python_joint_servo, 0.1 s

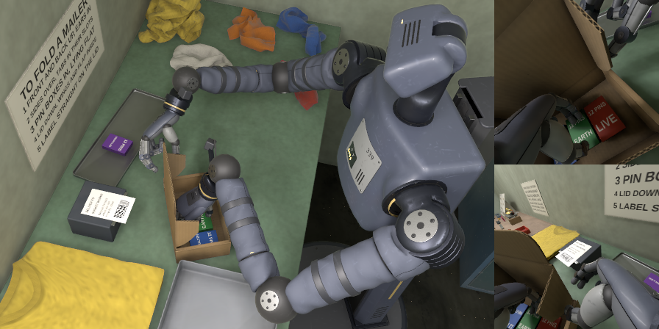R joints 20 40 -13 102 75 -66 27, 533 -196 115, -14 70 -70, 99 13 -8, 36, tips 15 21 124, 23 72 125, 6 73 125, -10 40 66, -22 39 59. L joints 52 5 -73 94 28 -99 79, 461 -78 37, -23 -3 -97, -97 -6 23, 38, tips 15 -21 124, 24 -75 125, 7 -72 126, -10 -40 66, -21 -39 60. Torso joints 690. Base. Camera 547 645 1246, -16 -58 -80, -98 17 7
right.servo_j([0.345, 0.704, -0.222, 1.773, 1.310, -1.148, 0.475])
right.gripper.move(0.036)
right.move_thumb(0.015, 0.021, 0.124)
right.move_index(0.023, 0.072, 0.125)
right.move_middle(0.006, 0.073, 0.125)
right.move_ring(-0.010, 0.040, 0.066)
right.move_little(-0.022, 0.039, 0.059)
left.servo_j([0.905, 0.079, -1.274, 1.648, 0.495, -1.723, 1.372])
left.gripper.move(0.038)
left.move_thumb(0.015, -0.021, 0.124)
left.move_index(0.024, -0.075, 0.125)
left.move_middle(0.007, -0.072, 0.126)
left.move_ring(-0.010, -0.040, 0.066)
left.move_little(-0.021, -0.039, 0.060)
torso.move(0.690)
base.move(0.000, 0.000, 0.000)

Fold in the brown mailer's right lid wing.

right.servo_j([0.357, 0.697, -0.228, 1.757, 1.309, -1.150, 0.470])
right.move_index(0.024, 0.073, 0.126)
right.move_little(-0.021, 0.039, 0.059)
left.servo_j([0.893, 0.078, -1.278, 1.618, 0.510, -1.710, 1.360])
left.gripper.move(0.044)
left.move_thumb(0.015, -0.020, 0.125)
left.move_index(0.026, -0.085, 0.127)
left.move_middle(0.007, -0.074, 0.126)
torso.move(0.689)
